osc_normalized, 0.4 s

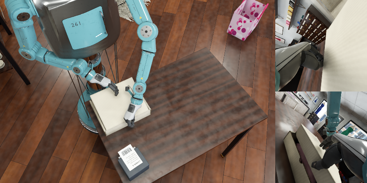R 309 1 116, 32 19 -93, 77 52 37, 63, tips 15 8 124, 21 86 125, 4 87 126. L 511 23 53, 21 -1 -98, -52 84 -12, 0, tips 12 -42 123, 21 -51 125, 4 -50 125. Base. Camera 1041 -193 1334, -46 23 -86, 48 88 -2

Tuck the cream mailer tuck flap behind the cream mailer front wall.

[-0.017, -0.001, -0.061, 0.000, -0.081, 0.002, 0.03, 0.000, -0.006, 0.002, 0.000, 0.000, 0.000, 0.000, 0.000, 0.000, 0.000, 0.000, 0.000, 0.000, 0.000, 0.000, 1.00, 0.000, 0.000, 0.000, 0.000, 0.000, 0.000, 0.000, 0.000, 0.000, 0.000, 0.000, 0.000]
